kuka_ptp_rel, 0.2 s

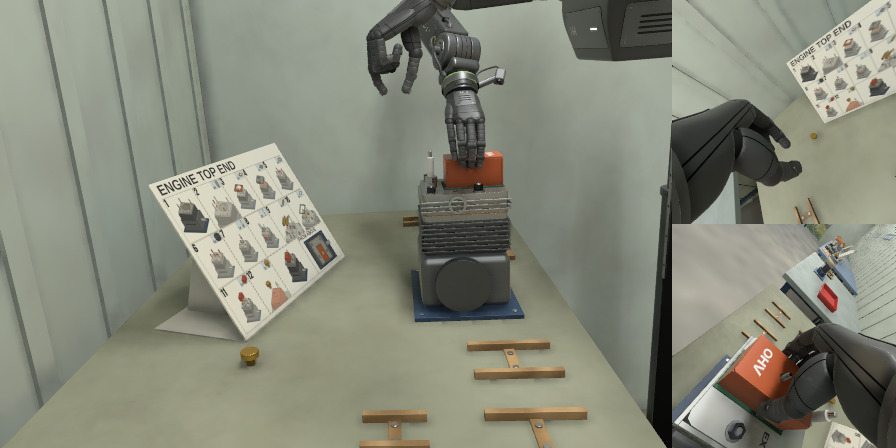R joints 92 20 -118 121 63 -29 21, 324 70 993, 0 1 -100, -3 100 1, 57, tips 13 5 105, 17 74 105, 3 74 105, -11 74 103, -23 75 91. L joints 125 76 -124 133 62 -64 64, 453 271 1136, 0 0 -100, -100 0 0, 9, tips 13 -24 104, 13 -55 105, 5 -37 62, -8 -34 56, -18 -33 50. Torso joints 837. Base. Camera 451 1102 1184, 11 -96 -27, -99 -9 -8

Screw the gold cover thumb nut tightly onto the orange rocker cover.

R: GRIP(65.7)
R: SET_index({index_x 1.0, index_y 0.9, index_z 0.1})
R: SET_ring({ring_x 0.0, ring_y 1.3, ring_z 0.0})
R: SET_little({little_x -0.5, little_y 3.3, little_z -0.8})
